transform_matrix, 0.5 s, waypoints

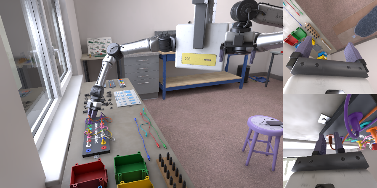R 449 -614 41, 45 -5 -89, 12 99 0, 26. L 430 221 483, 0 0 -100, 0 100 0, 94. Base. Camera 1225 250 634, -80 -47 -37, -49 87 -4
right matrix: -0.886 0.117 0.450 0.449 0.104 0.993 -0.053 -0.614 -0.453 0.000 -0.892 0.041; gripper: 0.026
left matrix: -1.000 0.000 0.000 0.430 0.000 1.000 0.000 0.221 0.000 0.000 -1.000 0.483; gripper: 0.094
base: 0.000 0.000 0.000

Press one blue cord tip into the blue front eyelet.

right matrix: -0.923 0.089 0.373 0.417 0.092 0.996 -0.010 -0.603 -0.373 0.026 -0.928 0.103
left matrix: -1.000 -0.001 0.000 0.429 -0.001 1.000 -0.001 0.221 0.000 -0.001 -1.000 0.482
